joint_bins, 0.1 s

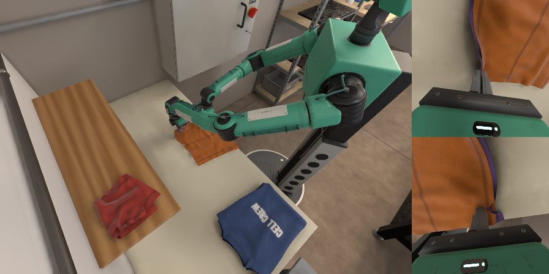R joints 51 10 -78 66 53 -73 0, 610 -1 795, 4 7 -100, 82 -57 -1, 0. L joints 64 12 -84 40 76 -75 -96, 720 157 830, -10 -1 -99, -82 57 8, 3. Torso joints 781. Base. Camera 405 824 1776, 13 -57 -81, -96 -29 5

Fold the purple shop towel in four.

128 128 128 128 128 128 128 1 128 128 128 128 128 128 128 0 128 128 128 128
